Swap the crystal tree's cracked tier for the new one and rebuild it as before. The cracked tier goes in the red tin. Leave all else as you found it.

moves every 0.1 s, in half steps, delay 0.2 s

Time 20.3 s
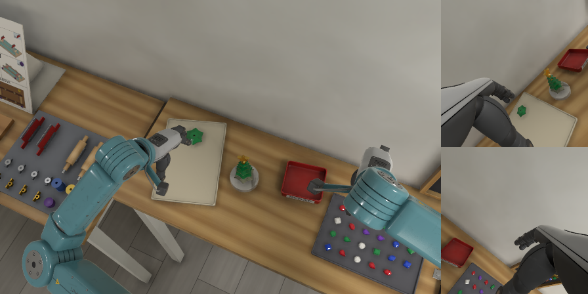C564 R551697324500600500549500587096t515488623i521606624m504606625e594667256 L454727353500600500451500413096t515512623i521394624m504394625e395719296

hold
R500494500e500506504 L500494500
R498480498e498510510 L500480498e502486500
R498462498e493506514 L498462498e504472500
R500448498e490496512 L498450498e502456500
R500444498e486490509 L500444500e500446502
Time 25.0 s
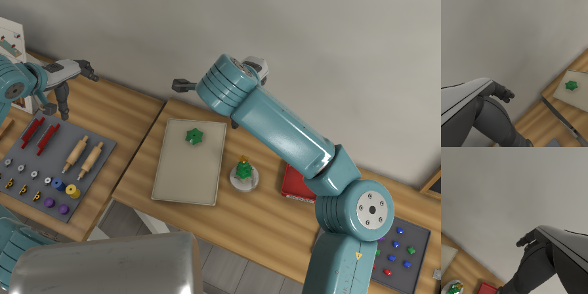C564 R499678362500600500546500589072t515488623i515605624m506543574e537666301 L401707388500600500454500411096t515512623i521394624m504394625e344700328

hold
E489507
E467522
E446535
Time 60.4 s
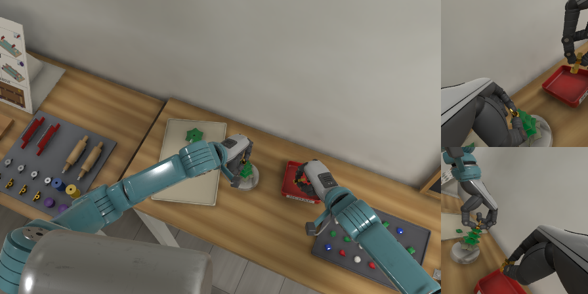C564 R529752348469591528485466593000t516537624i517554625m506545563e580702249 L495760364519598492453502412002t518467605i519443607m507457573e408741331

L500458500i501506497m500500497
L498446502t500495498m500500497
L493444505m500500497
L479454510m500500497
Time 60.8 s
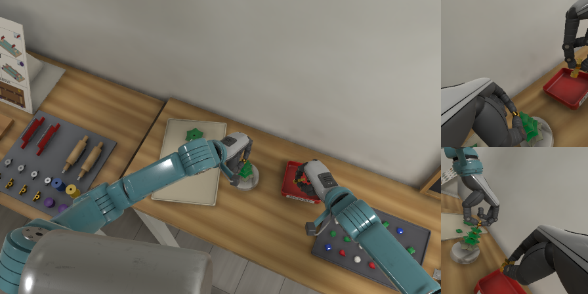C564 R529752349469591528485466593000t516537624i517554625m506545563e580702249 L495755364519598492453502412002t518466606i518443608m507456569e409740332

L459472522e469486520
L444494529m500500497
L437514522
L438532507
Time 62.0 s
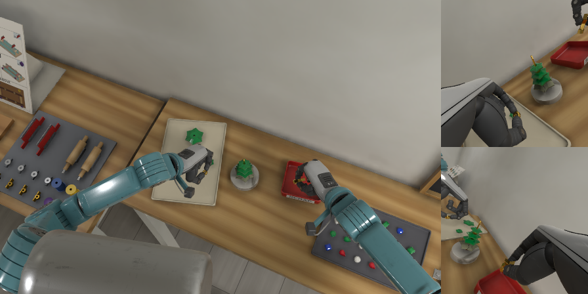C564 R529752348469591528485466593000t516537624i517554625m506545563e580702249 L468769361520598492453502412002t518466606i519443607m507455563e379742321

L500534500
L500520500t500496498i500504498
Lt500499500i500501500
Lt500501500i500499500
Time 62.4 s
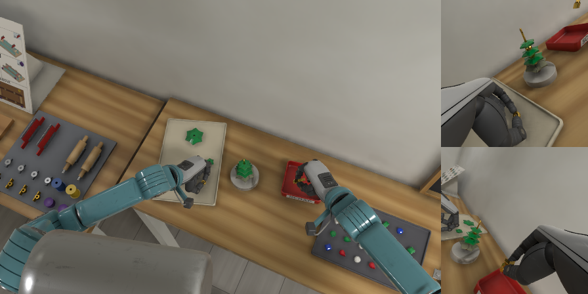C564 R529752349469591528485466593000t516537624i517554625m506545563e580702249 L466781360519598491453502412002t518466606i519443607m507455563e377743316

Lt500502500i500498500
Lt500503500i500498500
Lt500503500i500497500
Lt500503500i499495500m500500502
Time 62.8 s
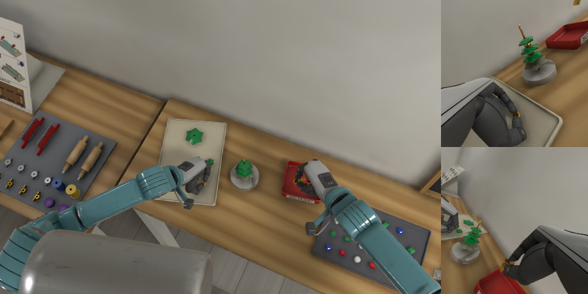C564 R529752349469591528485466593000t516537624i517554625m506545563e580702249 L466782360519598492453502412003t517467606i518442608m507455563e377744316

Lt500501500m500501506
Lm500502507
L500496500m500501507
L500488500i500499500m499500505
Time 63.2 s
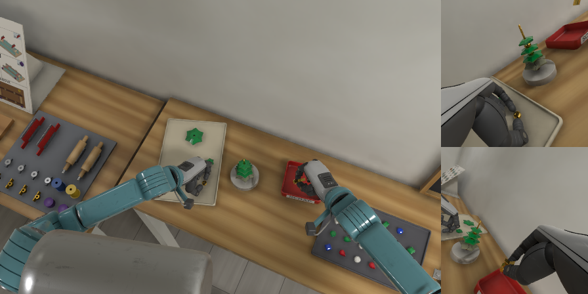C564 R529752349469591528485466593000t516537624i517554625m506545563e580702249 L466782360519598492453502412009t517470606i518437608m507456565e377744316

L502474502m499499504
L507456503
L518446507t499505500i499495500
L537446513t499509502i499492500
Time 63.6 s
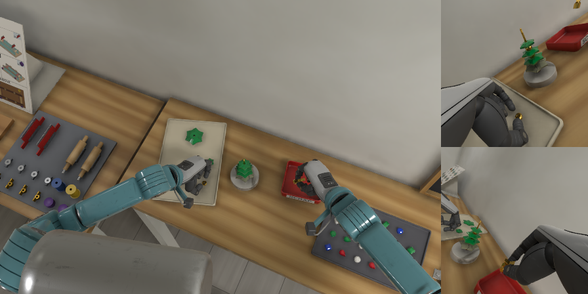C564 R529752349469591528485466593000t516537624i517554625m506545563e580702249 L466779360519598492453502412009t517470606i518436608m506457573e377743317

L557448520
L570448526t500504500e578492547
L568450524i500499500
L557458520
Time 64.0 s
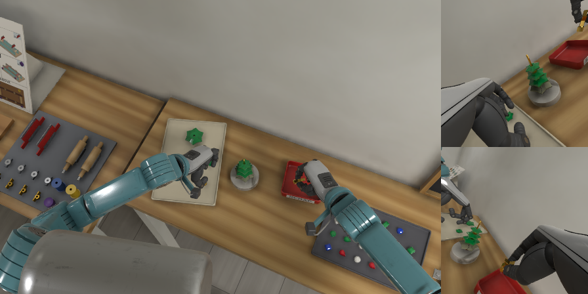C564 R529752349469591528485466593000t516537624i517554625m506545563e580702249 L473768363520598492453502412020t517478608i517429608m506456574e386743323

L541470515t500500499
L526480509
L515488505
hold
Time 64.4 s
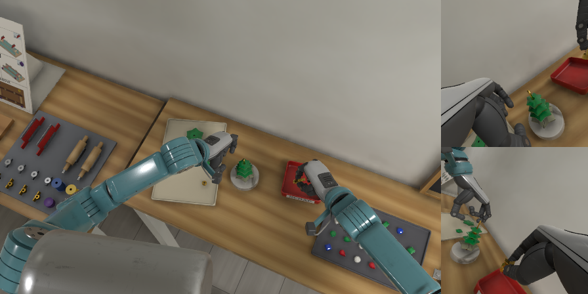C564 R529753349469591528485466593000t516537624i517554625m506545563e580702249 L485760367519598491453502412021t517478607i517428608m506456574e399741330

hold
hold
L506500497
L515502493
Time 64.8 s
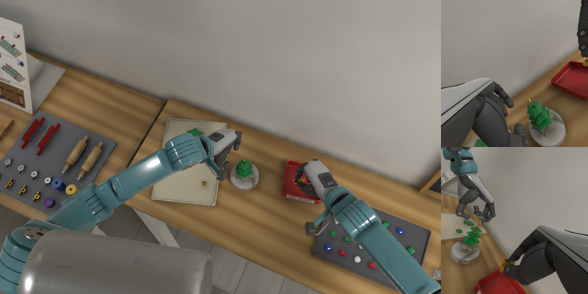C564 R529752349469591528485466593000t516537624i517554625m506545563e580702249 L487758368519598492453502412021t517478606i517428608m506456574e402740331

L526502487500498500500
L533504482
L530508484
L523512490
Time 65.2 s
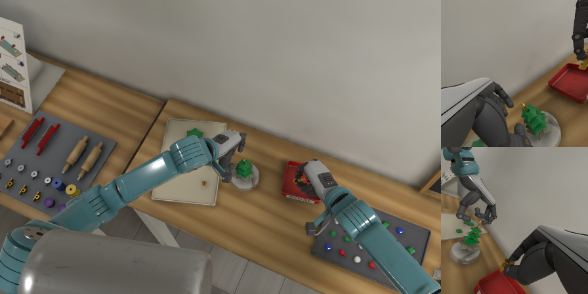C564 R529752349469591528485466593000t516537624i517554625m506545563e580702249 L491758366519598492453502412021t517478606i517428608m506456574e404741330

L513516494
L504516497t500497500i500503500
L500510500t500495500i500505500
L500506500i500505500
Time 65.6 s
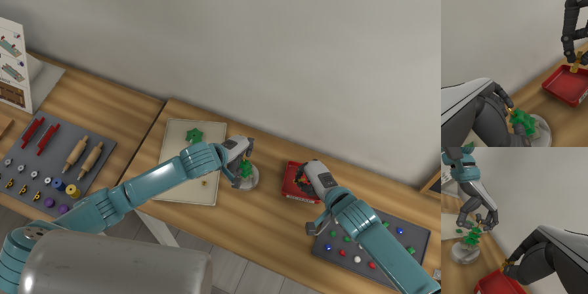C564 R529752349469591528485466593000t516537624i517554625m506545563e580702249 L495761364519598492453502412021t517478606i517428608m506456574e408741329

Li501505500
Li501505500
Lt501498500i501505500
Lt500502500i500501499
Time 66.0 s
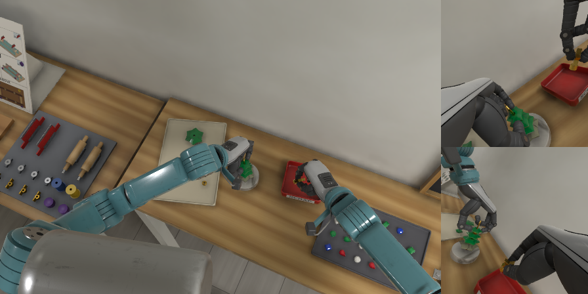C564 R529752349469591528485466593000t516537624i517554625m506545563e580702249 L495762364519598492453502412014t517474606i517433608m506456574e408742328

Lt500500499i500502498m500500499
Lt500497498i500504497m501500497
Lt500495499i500505498
L500494500t500496499m500500497
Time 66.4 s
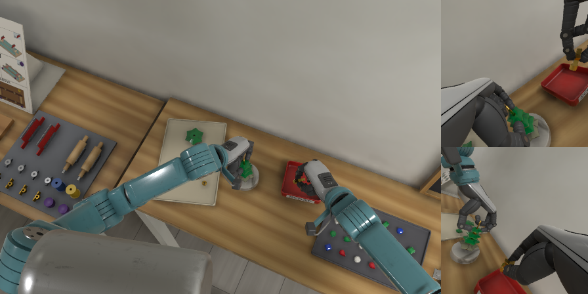C564 R529752349469591528485466593000t516537624i517554625m506545563e580702249 L495762364519598492453502412014t517475606i518435607m506456573e408742328

L500486500t500496499i501506499m500500497
Rt500509498 L500470500t501495498m500500497
L500450500i501507498m500500497
L498438502m500500497
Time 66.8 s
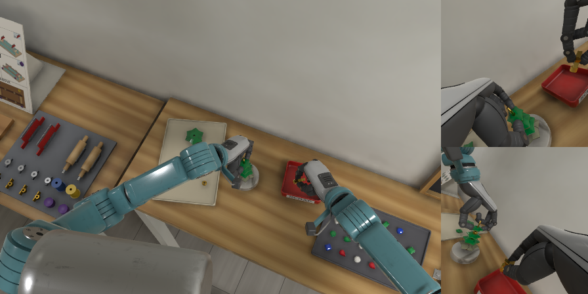C564 R529752349469591528485466593000t516537624i517554625m506545563e580702249 L495760364519598492453502412011t517472606i518436608m506456569e408742329

L492438503
L477452510t499496498m500500497
L459472522
L440494529
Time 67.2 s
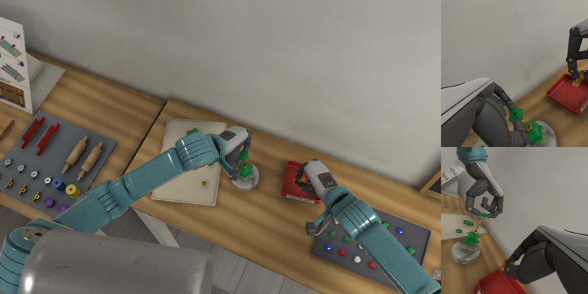C564 R529752349469591528485466593000t515537624i517554625m506545563e580702249 L494748365520598492453502412011t518472607i518436608m506456566e411739332

L427516534m500499498
L420540531e415504489
L422564527
Rt502509497i501492497 L425578522
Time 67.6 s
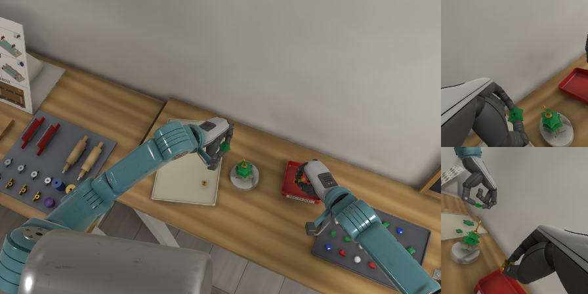C564 R529752349469591528485466593000t515537624i517554625m506545563e580702249 L481748371520598492453502412011t517472607i518436608m506456563e402738334

L426582520500502502500
L438582516
L453582511
L472576505
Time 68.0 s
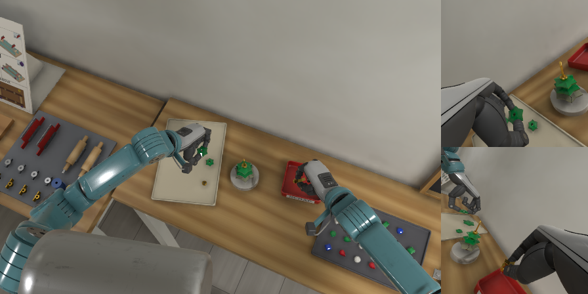C564 R529752348469591528485466593000t515537624i516555625m506545563e580702249 L466764375519598492453502412011t517472607i518436608m506455563e384739328

L488564502
L498548500
L500532500
L500516500t500498499i501503499
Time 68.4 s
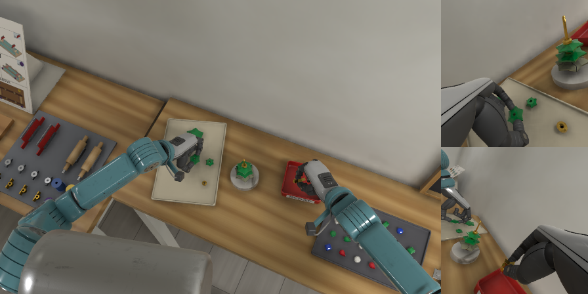C564 R529752349469591528485466593000t515537624i516555625m506545563e580702249 L461779376519598492452501412011t517472607i518436608m506455563e378741322

Lt499500500i500501500
Lt500501500i500499500
Lt500502500i500499500
Lt500503500i500498499
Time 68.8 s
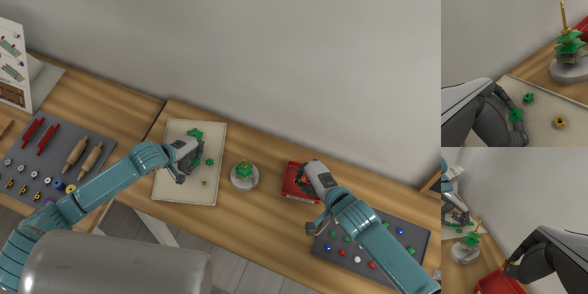C564 R529752349469591528485466593000t515537624i516555625m506545563e580702249 L461782376519598492452502412012t517472607i518435608m506455563e378741321

Lt500504500i500497499
Lt499504499i499494499m500501504
Lt500502499i499496500m500502507
L500498500m500502508
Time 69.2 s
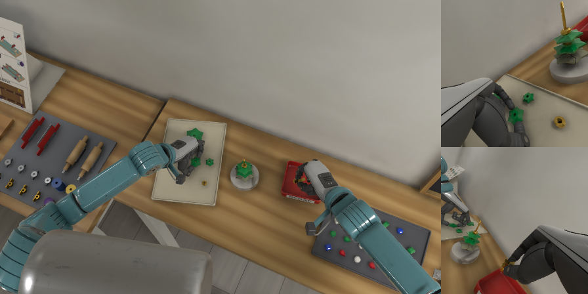C564 R529752349469591528485466593000t515537624i516555625m506545563e580702249 L461782376519598492453502412017t517476607i518433607m506455563e378742321

L500490500m500500506
L500478500m500499505
L506462499
L516450497t500497500i500503500
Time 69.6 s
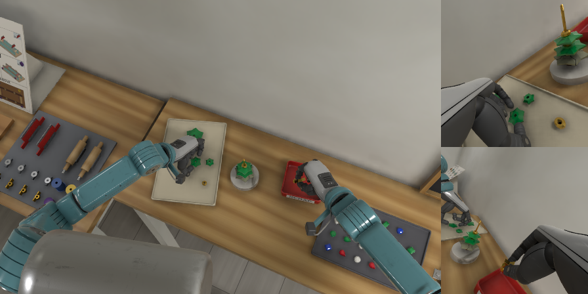C564 R529752349469591528485466593000t515537624i516555625m506545563e580702249 L461781376519598492453502412019t517477606i517429608m506457571e378741321

L539450489t500495500i500505500
L560454483
L579456475i500503500
L587456474t500498500
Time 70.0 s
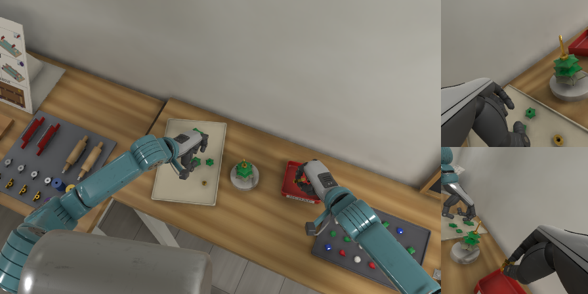C564 R529752349469591528485466593000t515537624i516555625m506545563e580702249 L466771375519598492453502412015t517474606i517433608m506456574e381741324

L579462477t500502500
L564470482t500500499i500503499m500500499
Rt503509497 L542478486t501500500i500501500m500500501
L527486491t500499500i500501500m499500500
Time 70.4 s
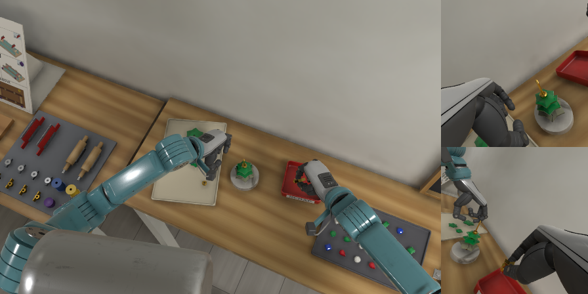C564 R530752349469591528485466593000t515537624i516555625m506545563e580702249 L482763370518598492453502412012t517473606i517434608m506456574e396742327

Lt500497499i500503499m500500499
L504498499t500499500i500499500m500500501
Lm500500501
hold
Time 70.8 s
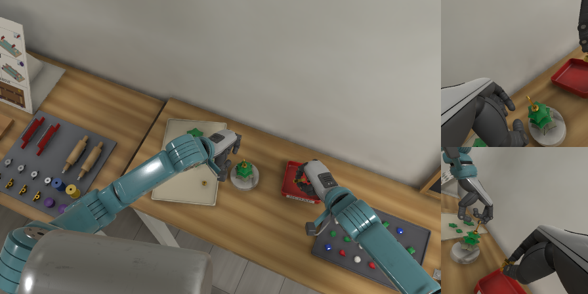C564 R529752349469591528485466593000t516537624i516555625m506545563e580702249 L487760368518598492453502412009t517471606i518437607m506456573e403742328

hold
L506502497
L515502493
L526502485
L533502482
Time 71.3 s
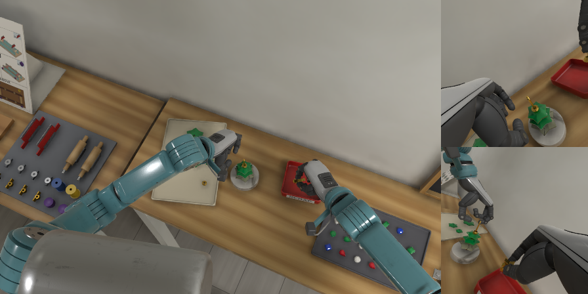C564 R529752349469591528485466593000t516537624i516555625m506545563e580702249 L488760368519598492453502412010t517471606i518435607m506456574e403742328

L530508484
L520514488
L511516494
L504516497t500498500i500502500
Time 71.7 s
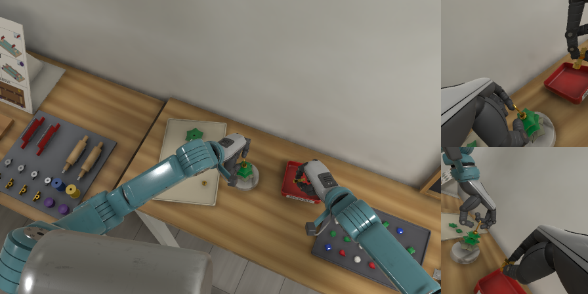C564 R529752348469591528485466593000t516537624i516555625m506545563e580702249 L494761365518598492453501412010t517471606i518435607m506456574e408743327

L500510500t500495500i500505500
L500506500
Li500505500
Rt501509497 Lt500501500i501505500
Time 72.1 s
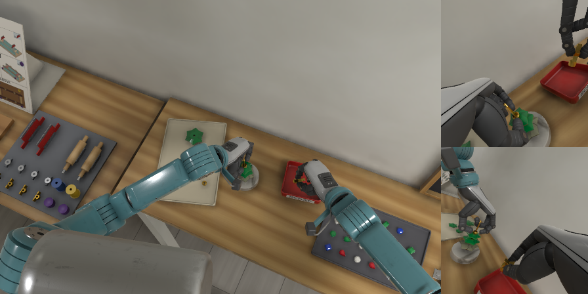C564 R529752349469591528485466593000t516537624i516555625m506545563e580702249 L495764364519598492452501412008t517469606i518436608m506456574e409743326

Lt500504500i501505500
Lt500502500i500501500
Lt500498499i500501499m500500499
Lt500495499i500502498m500500497
